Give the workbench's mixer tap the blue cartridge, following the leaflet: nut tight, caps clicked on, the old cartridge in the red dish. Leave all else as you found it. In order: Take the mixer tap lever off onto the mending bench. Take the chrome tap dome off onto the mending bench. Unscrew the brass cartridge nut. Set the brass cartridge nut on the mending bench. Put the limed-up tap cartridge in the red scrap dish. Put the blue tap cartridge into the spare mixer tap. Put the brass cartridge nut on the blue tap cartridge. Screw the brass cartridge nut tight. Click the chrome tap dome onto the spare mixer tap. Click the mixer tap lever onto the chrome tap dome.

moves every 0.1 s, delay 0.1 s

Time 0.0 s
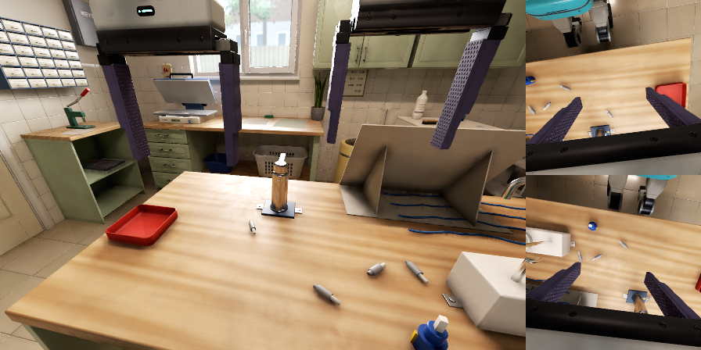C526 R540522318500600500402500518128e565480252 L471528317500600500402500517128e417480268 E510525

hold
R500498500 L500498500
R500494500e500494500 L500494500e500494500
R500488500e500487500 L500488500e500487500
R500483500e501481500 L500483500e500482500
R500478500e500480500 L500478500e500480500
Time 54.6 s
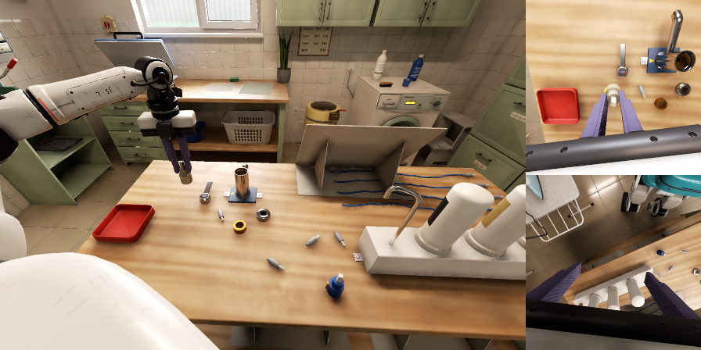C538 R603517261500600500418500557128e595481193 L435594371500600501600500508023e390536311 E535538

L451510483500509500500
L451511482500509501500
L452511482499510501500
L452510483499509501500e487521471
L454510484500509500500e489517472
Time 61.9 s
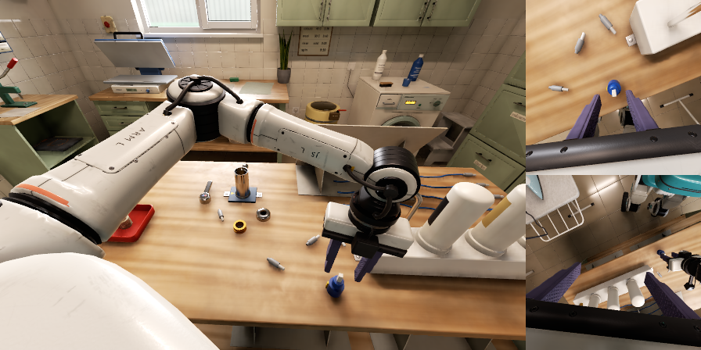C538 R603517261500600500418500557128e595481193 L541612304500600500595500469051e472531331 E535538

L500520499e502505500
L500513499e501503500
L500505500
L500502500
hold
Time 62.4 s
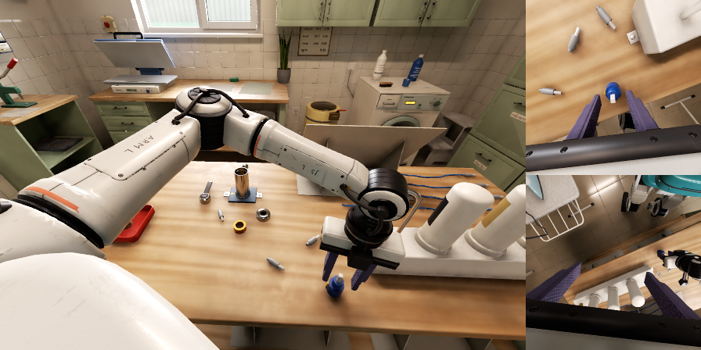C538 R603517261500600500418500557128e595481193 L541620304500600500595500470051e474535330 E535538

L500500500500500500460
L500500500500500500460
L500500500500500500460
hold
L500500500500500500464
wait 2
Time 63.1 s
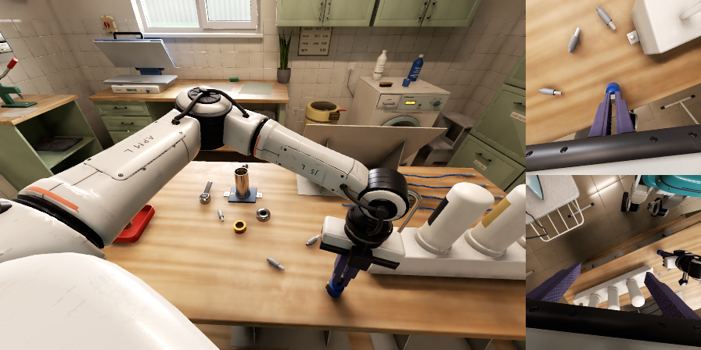C538 R603517261500600500418500557128e595481193 L542620304500600500595500470008e474535330 E535538

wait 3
L500487501
L499474502
L494462507500498500500
L489456514500497500500
L483456524500497500500
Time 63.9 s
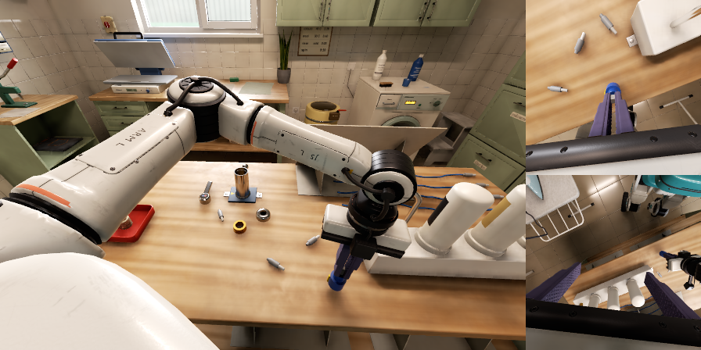C538 R603517261500600500418500557128e595481193 L540610305500600500596500471008e471530331 E535538

L478462530500497500500
L474469535500497500500
L471476538500497501500
L470485541500496501500
L469492543500496501500
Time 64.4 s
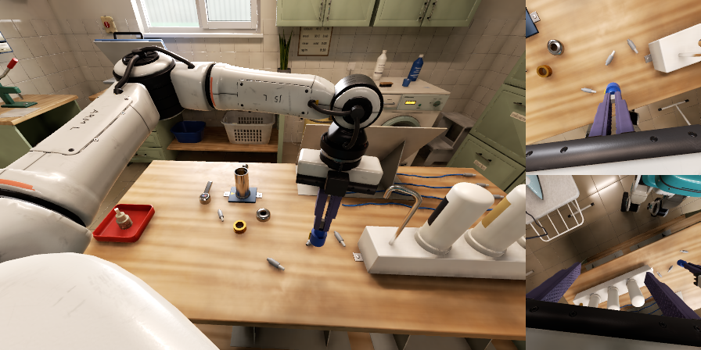C538 R603517261500600500418500557128e595481193 L528591322501600500597499476008e453523333 E535538

L468496544500497501500e467500500
L467498544500497500500
L468498544501497500500
L468499544501497501500
L468498543501497501500
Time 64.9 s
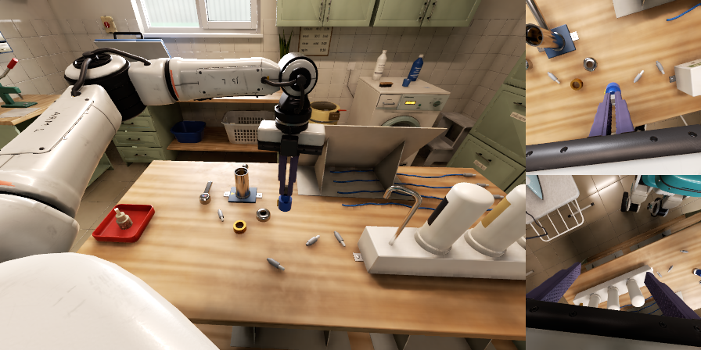C538 R603517261500600500418500557128e595481193 L511588345501600500598499483008e436524333 E535538

L468498543500496500500
L467498544500496500500
L467498544501497500500
L469498543501497500500
L470498542501497501500e499497499
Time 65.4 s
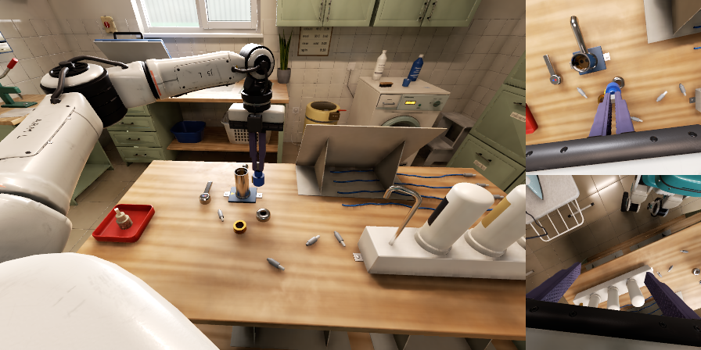C538 R603517261500600500418500557128e595481193 L493587369501600499599499489008e428527332 E535538

L473499537501497501500e502498500
L479501530501497500500e503501501
L487507518501497500500
L494509508501497500500
L498506503
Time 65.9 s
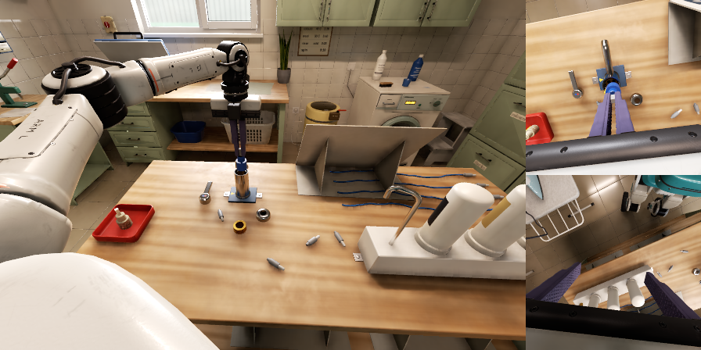C538 R603517261500600500418500557128e595481193 L480588386500600499600500495008e428528332 E535538

L500502501
hold
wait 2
L501501499
L501503499
L500505500
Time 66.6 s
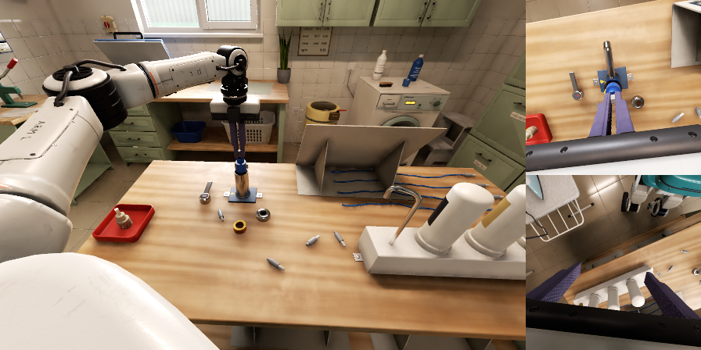C538 R603517261500600500418500557128e595481193 L479590387500600500600500496008e428528332 E535538

L499506500
L500505500
L500505500
L501505500
L500506500
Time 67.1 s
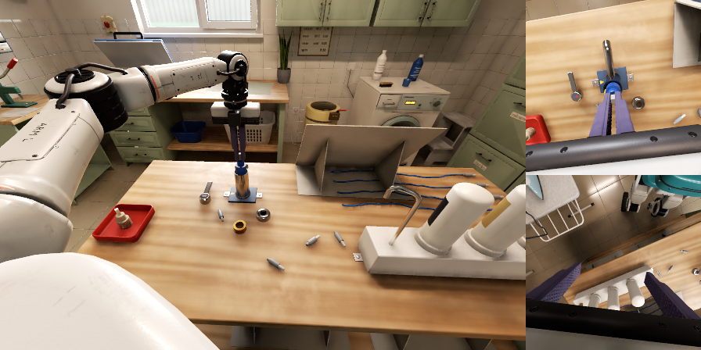C538 R603517261500600500418500557128e595481193 L479593387500600500600500496008e427530332 E535538

L500506500
L500506499
L501506500
L501505500
L501505500
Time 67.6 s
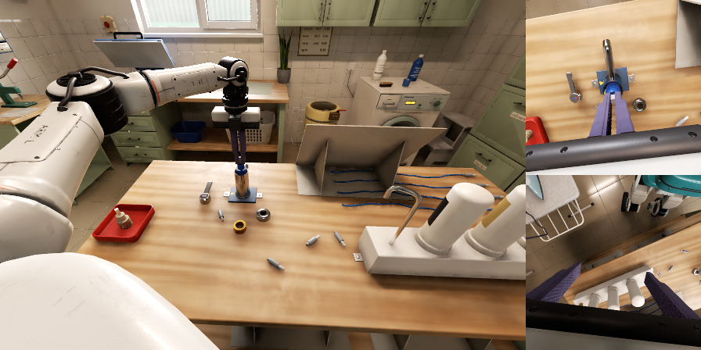C538 R603517261500600500418500557128e595481193 L479596387500600500600500496008e427531333 E535538

L501505500
L500506500
L500506500
L501506499
L501505500
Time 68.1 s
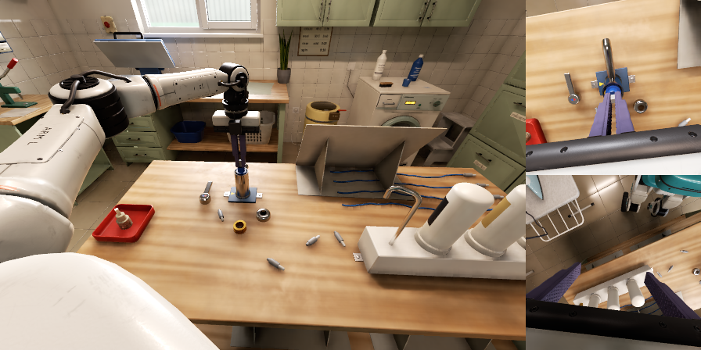C538 R603517261500600500418500557128e595481193 L479599387500600500600500496008e427532333 E535538

L501505500
L501504500
hold
hold
L500500500
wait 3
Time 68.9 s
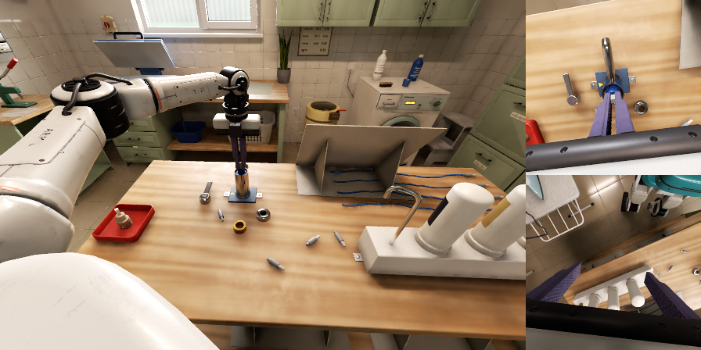C538 R603517261500600500418500557128e595481193 L479601387500600500600500496008e427533333 E535538

L500500500500500500522
hold
hold
hold
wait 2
L500497500500500500528
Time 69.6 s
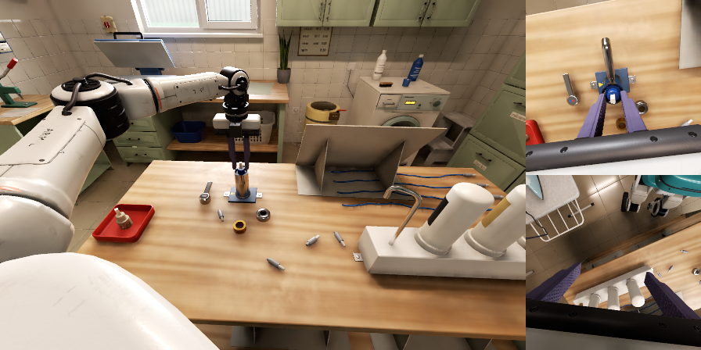C538 R603517261500600500418500557128e595481193 L479601387500600500600500496030e427533333 E535538

L500488500
L501480495500497500500
L501478482500490500500
L500485470500485500500
L499501461500482500500
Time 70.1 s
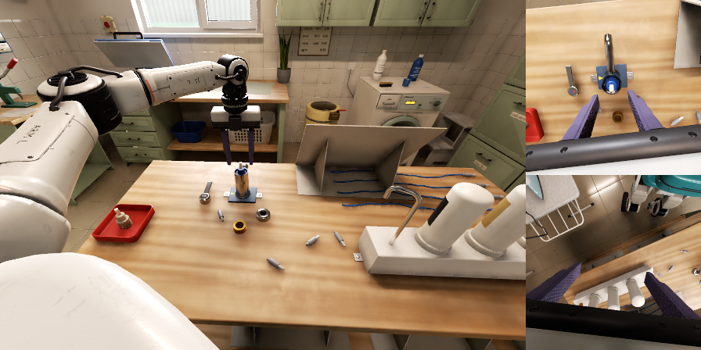C538 R603517261500600500418500557128e595481193 L479593382500600501600500506058e425530332 E535538

L499516458499481500500
L499527460499481500500
L500533464499481500500
L500534466499481500500
L500532469499481500500
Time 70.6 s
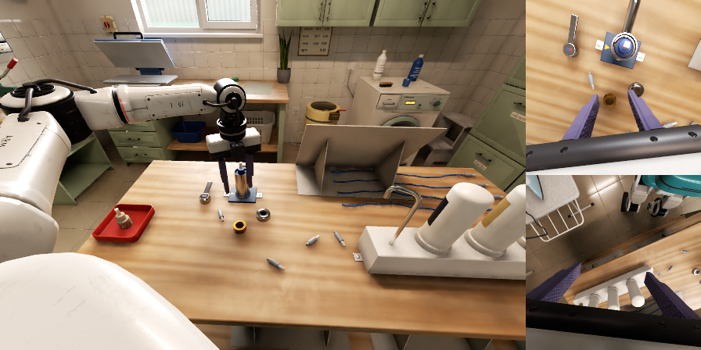C538 R603517261500600500418500557128e595481193 L479605361500600501592500540058e413533328 E535538

L500527474499481500500
L500521481499481500500
L500515487499480500500e498501499
L499509492500484500500
L500503496500492500500
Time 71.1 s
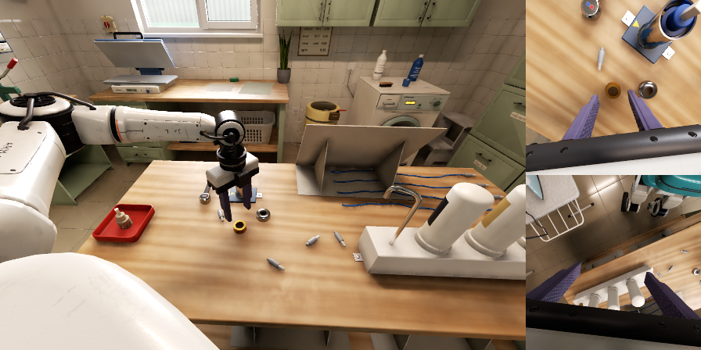C538 R603517261500600500418500557128e595481193 L479617350500600500571500570058e410537326 E535538

hold
hold
L501510500
L501521499
L500527499
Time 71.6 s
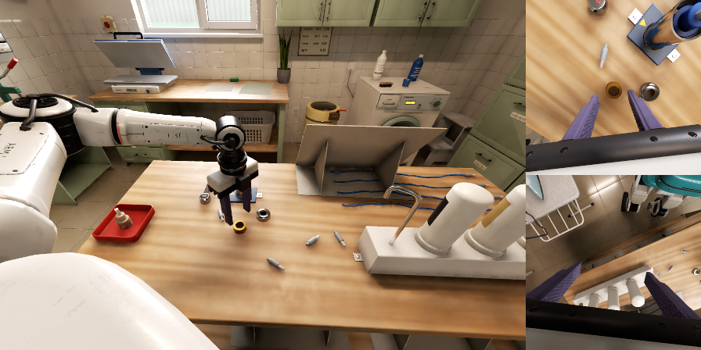C538 R603517261500600500418500557128e595481193 L480620349500600500569500573058e410538326 E535538

L500527500
L500522500
L500514500
L501507500
hold
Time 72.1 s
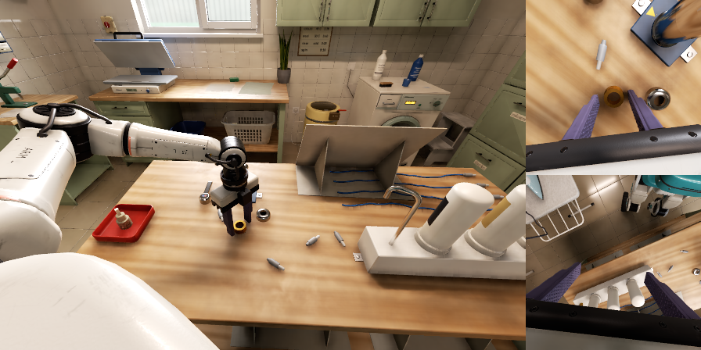C538 R603517261500600500418500557128e595481193 L480631349499600500569501573058e412541327 E535538

hold
L500499500500500499469
hold
hold
hold
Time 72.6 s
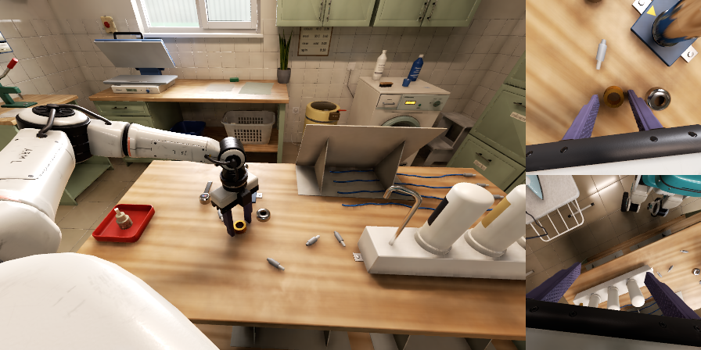C538 R603517261500600500418500557128e595481193 L480631349500600500569500573058e411542327 E535538

hold
hold
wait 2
L500489500500496500500
L500477501500492500500
L500467504500488500500
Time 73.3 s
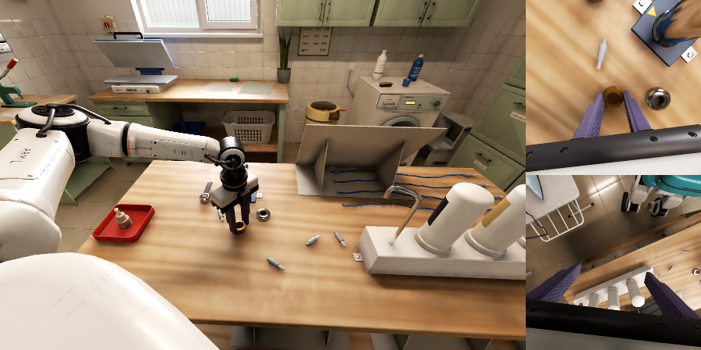C538 R603517261500600500418500557128e595481193 L480630349500600500567500574038e411541327 E535538

L500462508500484501500e499486499
L500461515500482501500
L500463521500481500500
L499465525500481500500
L499465527500482500500
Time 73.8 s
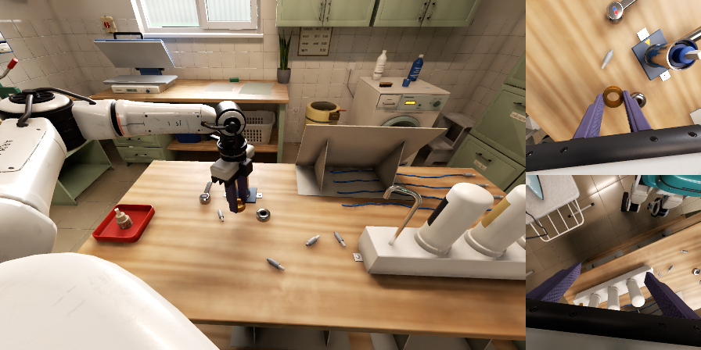C538 R603517261500600500418500557128e595481193 L480610355500600500542500591038e410535327 E535538

L500466527500482500500
L500468528500482500500
L500473532500482501500
L500479537500481501500
L500488540501481500500
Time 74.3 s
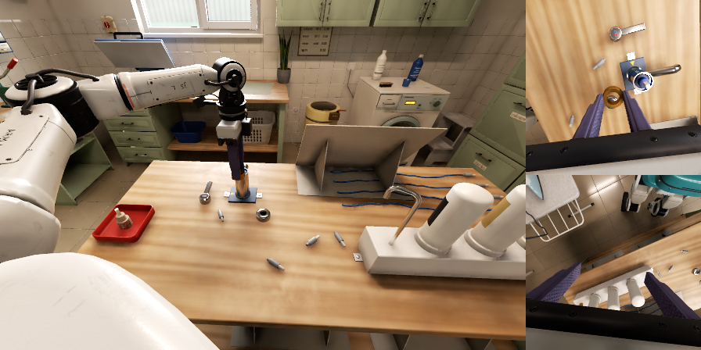C538 R603517261500600500418500557128e595481193 L479593371500600499509501600038e417530329 E535538

L500497539502482500500
L499511527501482500500e517500505
L500523514501482500500
L500523505501482500500
L499516501501483500500
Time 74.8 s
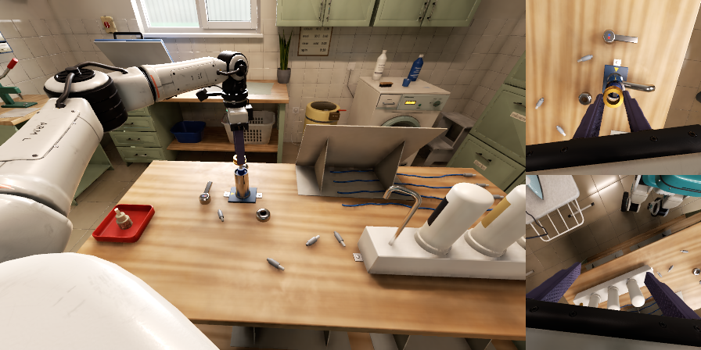C538 R603517261500600500418500557128e595481193 L479594387500600499474501596038e428530333 E535538

L499508500500489500500
hold
hold
hold
hold
L501500500
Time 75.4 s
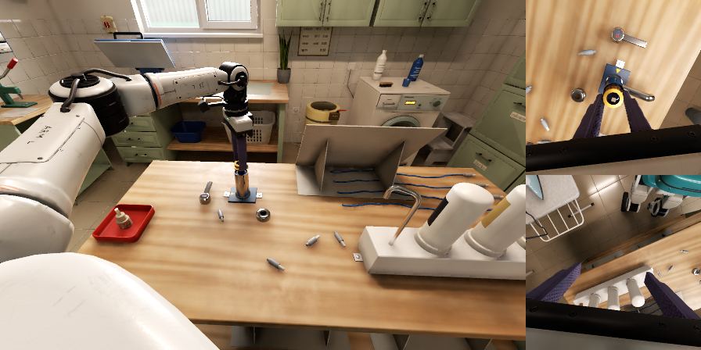C538 R603517261500600500418500557128e595481193 L479599387500600500458500591038e427531333 E535538

L502502501
L501504501
L500505500
L500505500
L500506500
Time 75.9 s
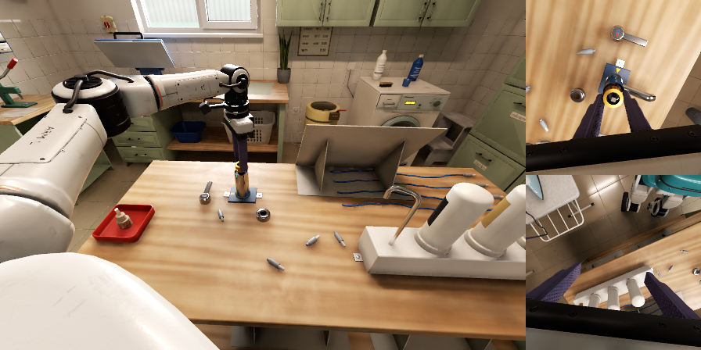C538 R603517261500600500418500557128e595481193 L480601387500600500458500591038e428532333 E535538

L500506500
L500505500
L500505500
L500505500
L500503499500500500500
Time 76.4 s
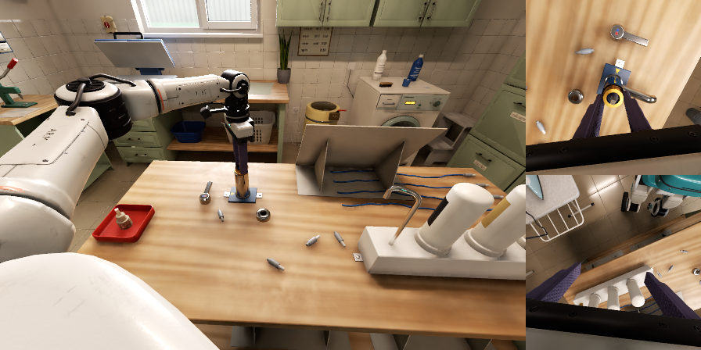C538 R603517261500600500418500557128e595481193 L479604388500600500458501591038e428533333 E535538

hold
hold
L501502499500522501500
L501502499500544501500
L501502499501552500500
L500502500500553500500
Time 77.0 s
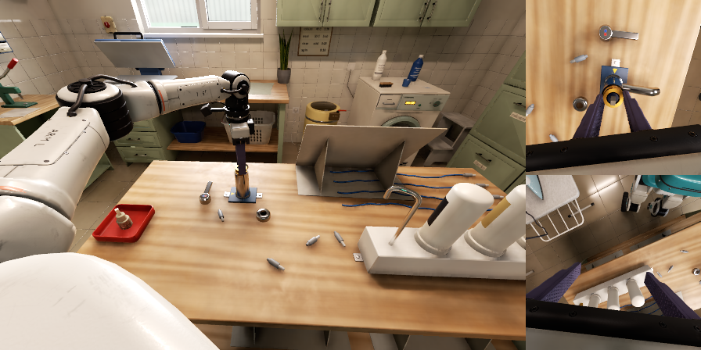C538 R603517261500600500418500557128e595481193 L480604388500600500488500599038e428534333 E535538

L500502500500553500500
L501502500500553500500
L501502501500553500500e501498500
L501502501500553499500
L501502501500553500500
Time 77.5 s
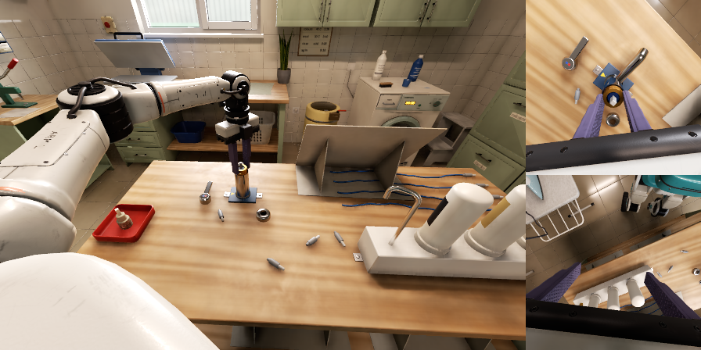C538 R603517261500600500418500557128e595481193 L479604387500600500576500565038e428534333 E535538

L501502501500553500500
L502501501500553499500
L502501502500554499500
L502501502500554499500
L503501502500553499500
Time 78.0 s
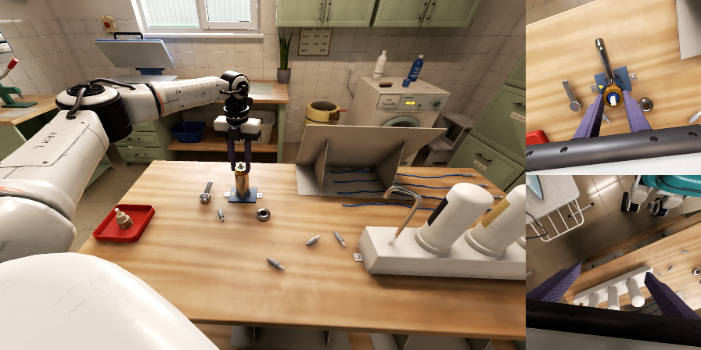C538 R603517261500600500418500557128e595481193 L479604387500600500596500473038e428535333 E535538

L503501501500553499500
L504501501500553499500e501498500
L504501501500553499500
L504501501500554499500
L504501500500554499500
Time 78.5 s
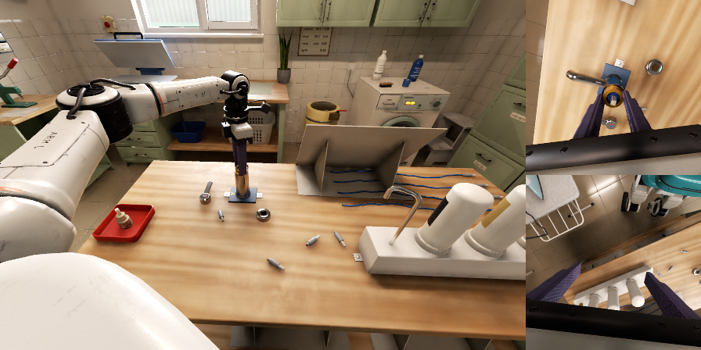C538 R603517261500600500418500557128e595481193 L479604388499600500531500405038e428535333 E535538

L504501500500553499500
L504501500499553499500
L504501499499554499500
L504501499499554500500
L504501499499553500500
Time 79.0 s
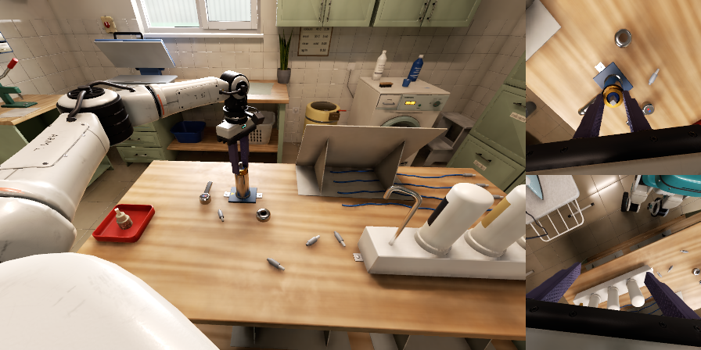C538 R603517261500600500418500557128e595481193 L479604388500600501438500422038e427536333 E535538

L504501498499553500500e502498500
L503501498499554500500
L503501498499554500500
L503501498499550500510
L502501498499531500509
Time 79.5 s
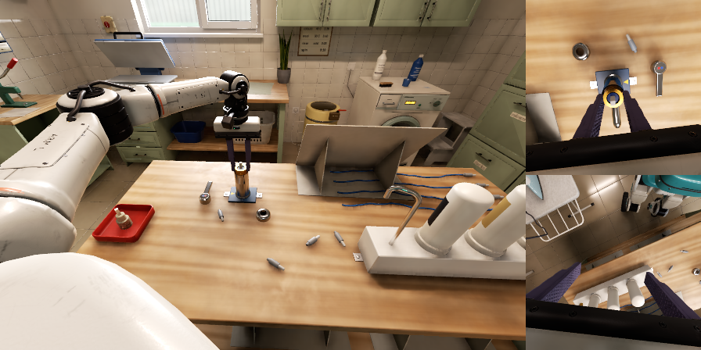C538 R603517261500600500418500557128e595481193 L479604388500600501400500509038e427536333 E535538

L502501498499512500500
hold
hold
hold
L500500500500499500500
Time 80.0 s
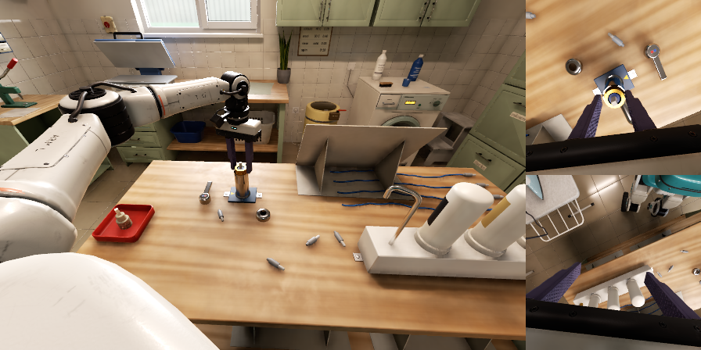C538 R603517261500600500418500557128e595481193 L480604388500600500407500536047e427536333 E535538

L499500499500492500500
L499500499500482500500
L499500499500467500500
L499500500500453500500
L500500500500446500500e499496499
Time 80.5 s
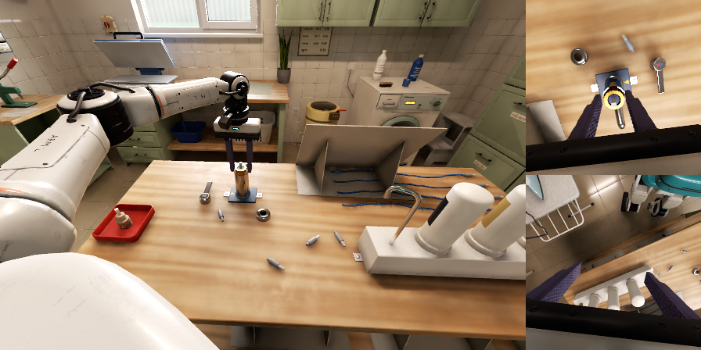C538 R603517261500600500418500557128e595481193 L479604387500600500400500500047e427536333 E535538

L500500500500445500500
L500500500500445500500
L500500500500445500500
L500500500500445500500
L500500500500445500500
